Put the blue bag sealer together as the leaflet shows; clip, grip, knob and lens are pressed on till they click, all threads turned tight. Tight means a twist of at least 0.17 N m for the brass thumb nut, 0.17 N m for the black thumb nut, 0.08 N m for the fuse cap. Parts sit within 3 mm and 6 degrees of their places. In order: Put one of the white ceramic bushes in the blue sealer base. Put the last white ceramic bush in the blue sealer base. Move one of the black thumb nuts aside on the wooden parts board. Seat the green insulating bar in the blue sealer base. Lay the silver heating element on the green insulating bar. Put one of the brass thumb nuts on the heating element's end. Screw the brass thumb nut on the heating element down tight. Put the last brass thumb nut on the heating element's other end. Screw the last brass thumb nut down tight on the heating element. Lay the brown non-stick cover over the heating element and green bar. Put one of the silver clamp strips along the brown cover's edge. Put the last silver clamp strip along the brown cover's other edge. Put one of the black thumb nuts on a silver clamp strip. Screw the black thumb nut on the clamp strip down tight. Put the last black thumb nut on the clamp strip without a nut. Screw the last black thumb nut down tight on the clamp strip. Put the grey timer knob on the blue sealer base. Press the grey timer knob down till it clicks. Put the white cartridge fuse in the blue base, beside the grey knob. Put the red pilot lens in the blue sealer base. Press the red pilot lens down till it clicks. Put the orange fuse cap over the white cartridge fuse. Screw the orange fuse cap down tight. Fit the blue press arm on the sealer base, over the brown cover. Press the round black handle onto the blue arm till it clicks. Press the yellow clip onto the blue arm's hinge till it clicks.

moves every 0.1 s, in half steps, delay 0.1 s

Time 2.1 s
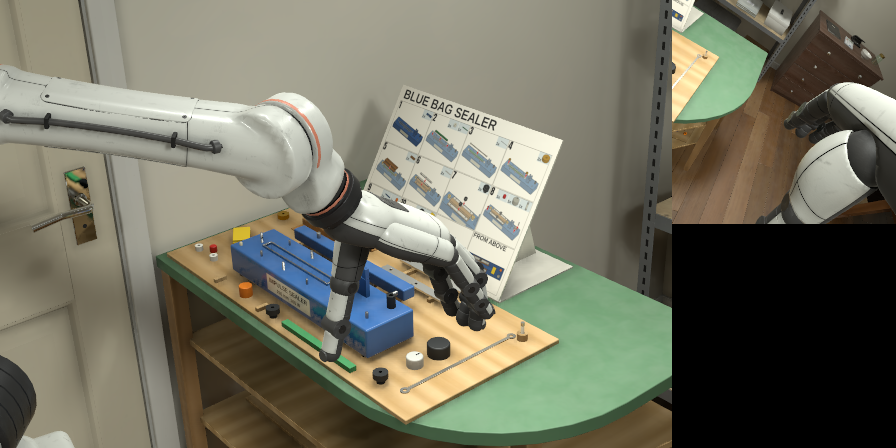C526 R510660503500600499588500547136t521485675i530648677m506649678r482650673l460647646e380585490

hold
B502503501
B506511504
B511522508
B516532512
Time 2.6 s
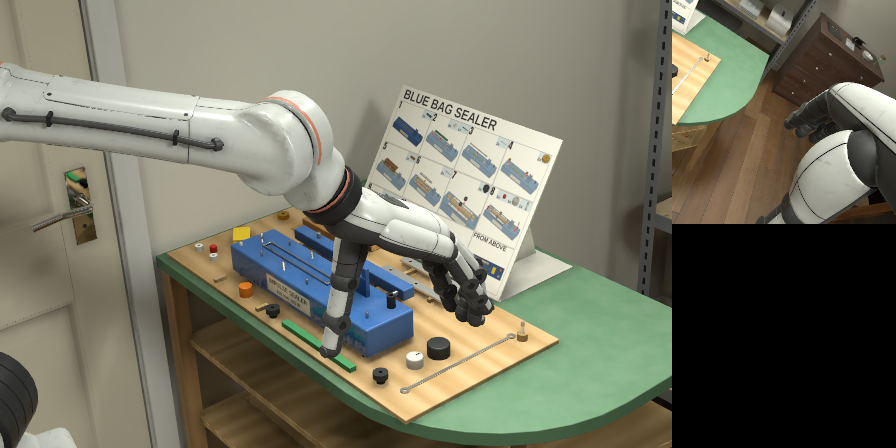C526 R510660507500600500588500547136t521484675i530648677m506649678r482650673l460647646e380585492

B521541515
B525548518
R500500503 B528554520
B529557521
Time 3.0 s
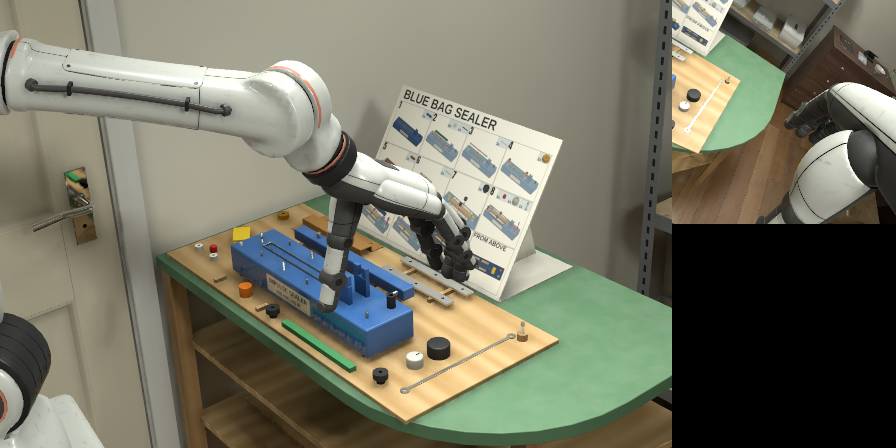C526 R508660535500600500586500552136t521484675i530648677m506649678r482650673l460647646e380585511

B529557521
B528557521
B527553520
B524547518
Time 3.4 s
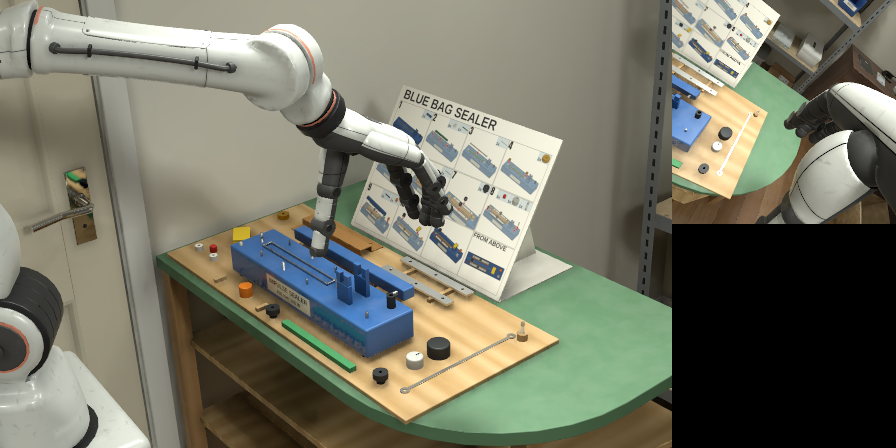C526 R503660572500600499582500557136t521484675i530648677m506649678r482650673l460647646e377585539

B520539515
B516531511
B511521508
B505510504
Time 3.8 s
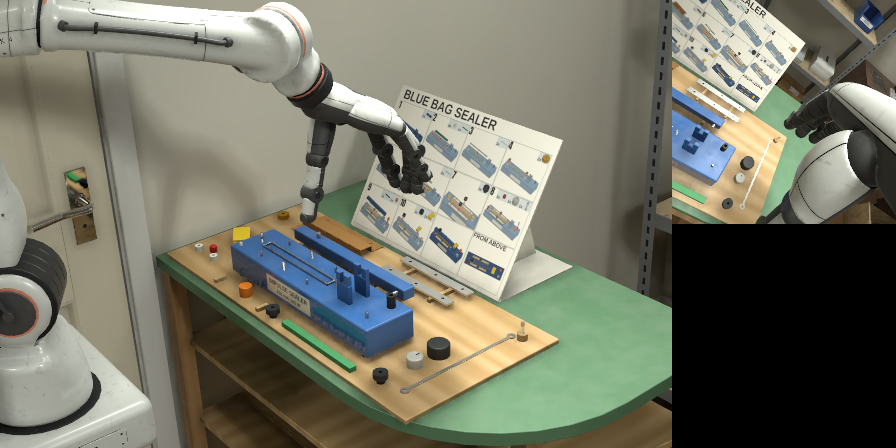C526 R499660595500600499580501560136t521484675i530648677m506649678r482650673l460647646e374585559

hold
hold
hold
hold
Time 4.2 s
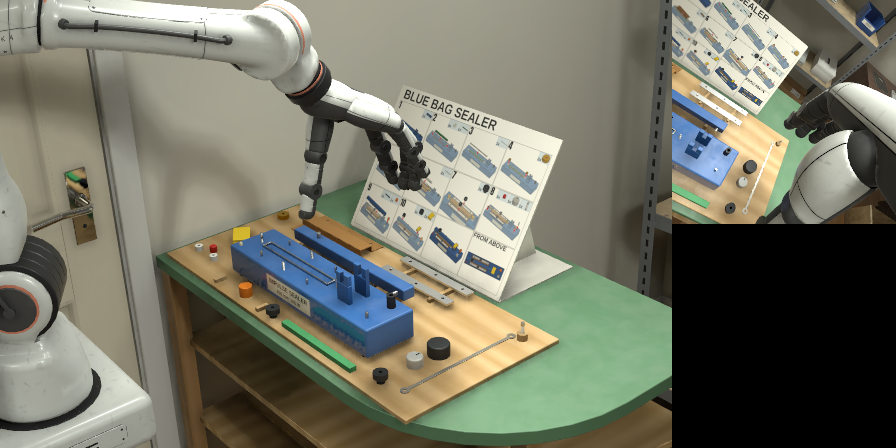C526 R499660596500600499579500561136t521484675i530648677m506649678r482650673l460647646e373585562

hold
R500506500
R499518499e500518500
R499534499e500536500
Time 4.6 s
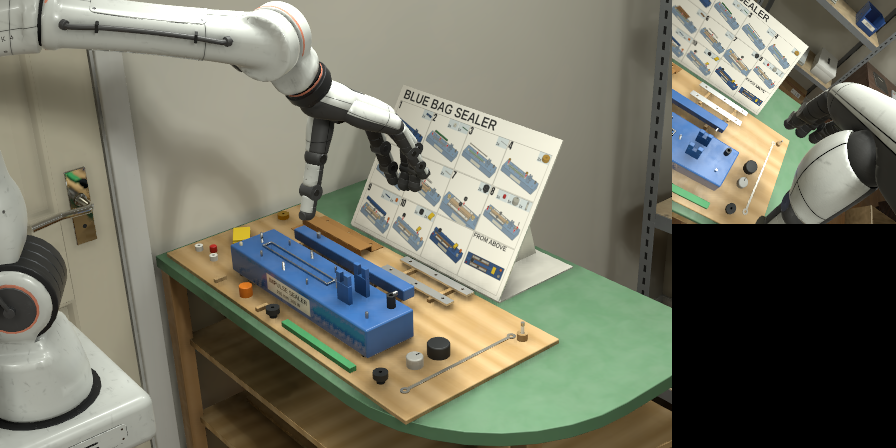C526 R499662597500600499579500561136t521484675i530648677m506649678r482650673l460647646e373587562

R499548499e500544500
R500548500e500542500
R500544500e500540500
R500540500e500540500
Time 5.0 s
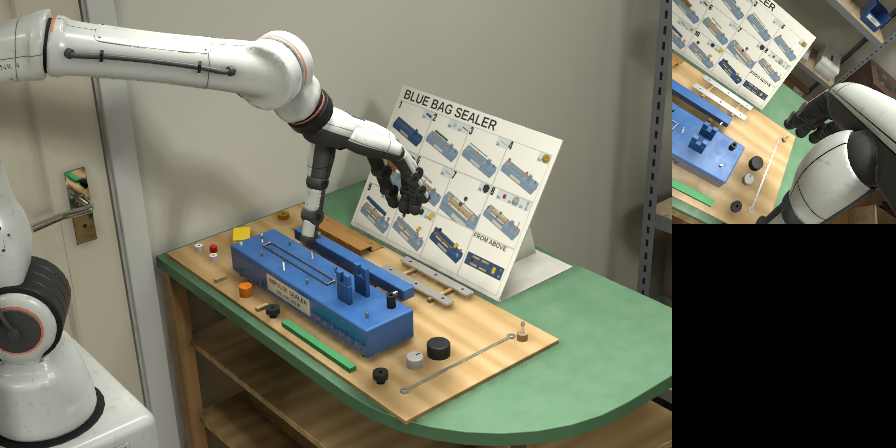C526 R499672597500600500580500561136t521484675i530648677m506649678r482650673l460647646e374596562

R499538499e500540500
R499536499e500540500
R499528499e497540500
R500514500e499528499
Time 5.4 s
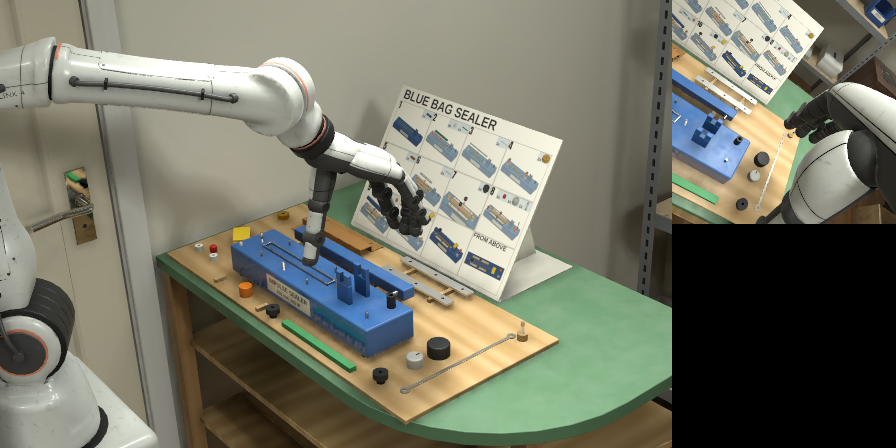C526 R499680597500600499579500561136t521484675i530648677m506649678r482650673l460647646e373605562

hold
hold
hold
hold
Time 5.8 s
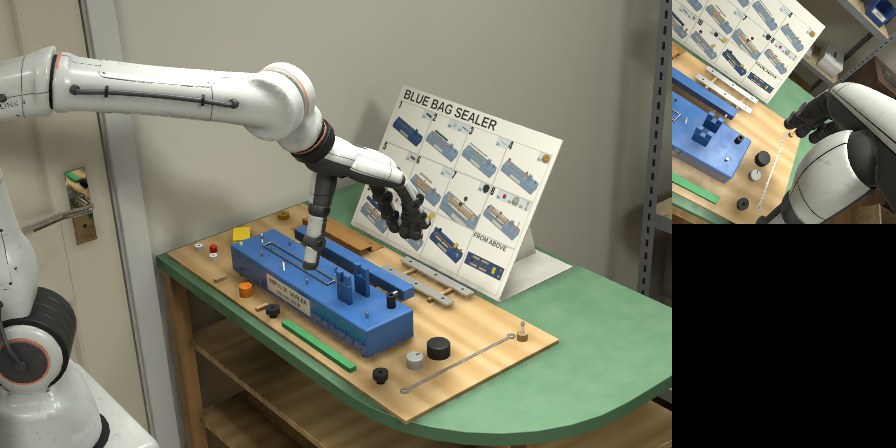C526 R499680597500600499579500561136t521484675i530648677m506649678r482650673l460647646e373606562

hold
Ri499500500m500493500r500499500
Ri496500500m500459494r500474501l501492504
Ri494500500m501425465r501432485l504456509
Ri493500499m503429440r503414443l509417484
Rm504461439r503443428l509421443
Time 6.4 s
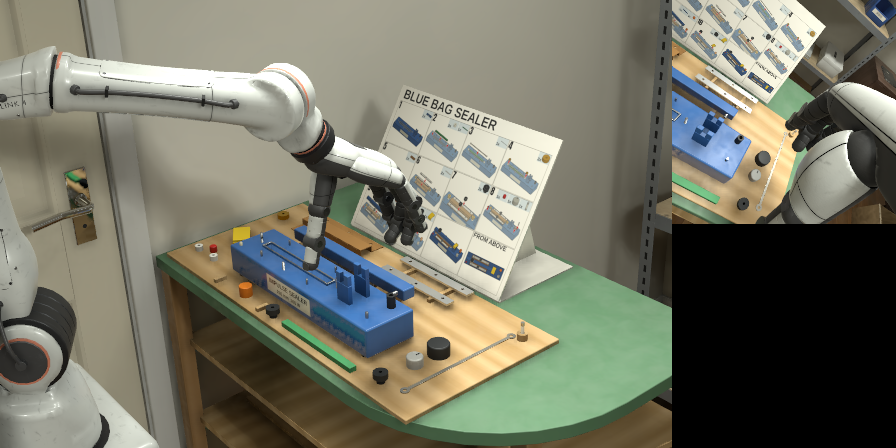C526 R499680597500600499580500561119t521485675i526648677m505602668r482615672l462631653e373606562

Rm502488464r502480443l506460433
Rm500498488l500494458
Rm500499497l500503486
Rt500502500i500499500r500500498
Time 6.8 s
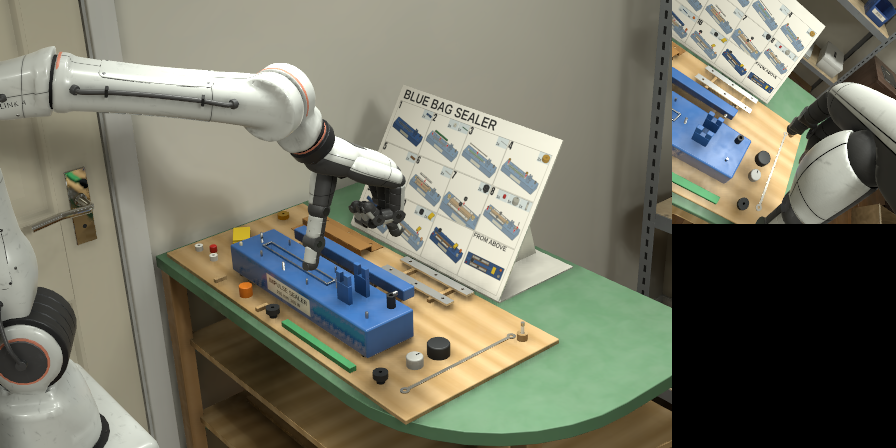C526 R499680597500600499580500561097t521484675i522643678m509562607r485557595l469555587e373606562

R499496499t500507501i500494500m500500499
R499492499t500512501i500491500
R500492500t500515501i500492499
Rt500513500i500491499
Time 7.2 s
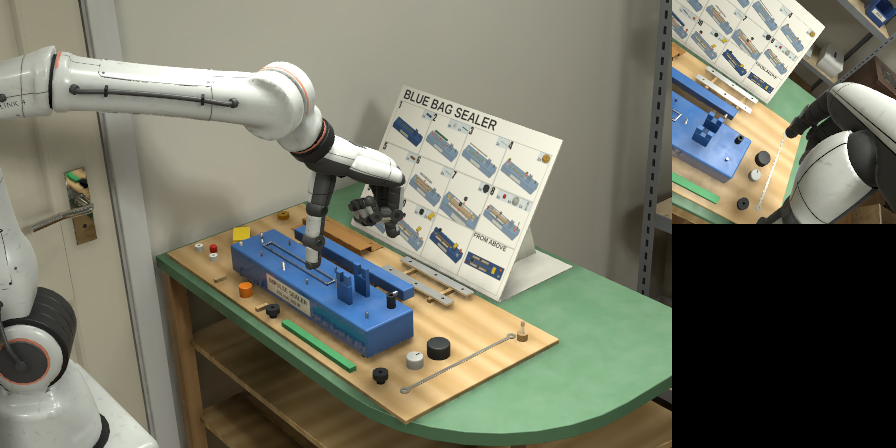C526 R498680597500600500579500561086t522492676i522635679m509562606r485557594l470556585e373606562

R498498507500496500500t500512500i500489500
R500498514500492500500t500512500i500488500
R501498524500488500500t500512500i500488500
R499500531500486500500t500511500i500489495
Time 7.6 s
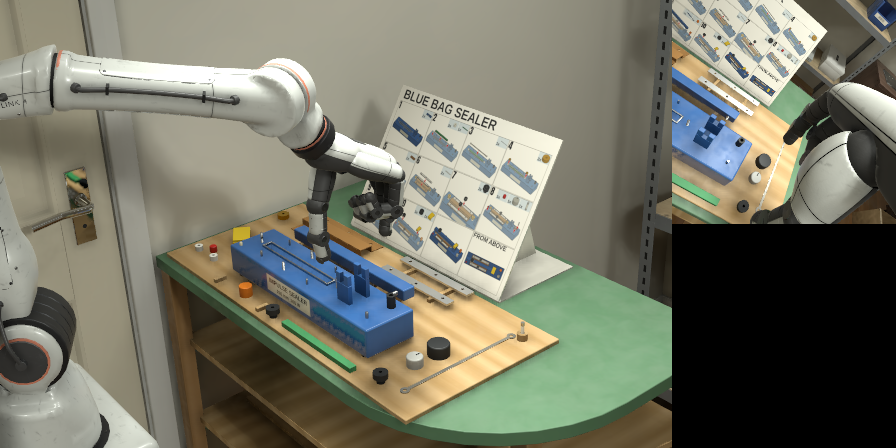C526 R499679599500600499577500564059t522511677i522620678m509562606r485557594l470556585e375606562

R499500542500480500500t500509496i500488487
R500500550500476500500t500509490i502488479
R501500559500472500500t501510482i502489484
R500500566503468500500t500506488i502490493
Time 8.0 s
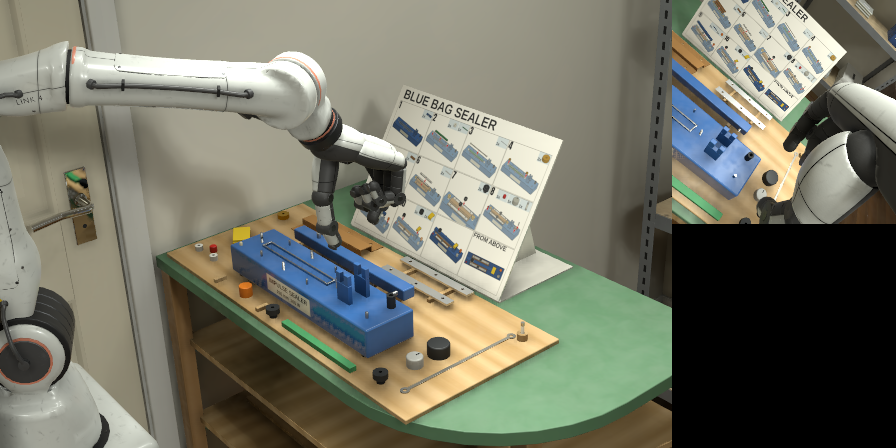C526 R499679607500600499568501574039t522523672i522604664m509562606r485557594l470556585e379605562

R500500569503468500500t500504490i501490499
R500500566503468500500t501508494i500495500
R500500569503466500500t502511496i500495500
R500500569503468500500t502510498
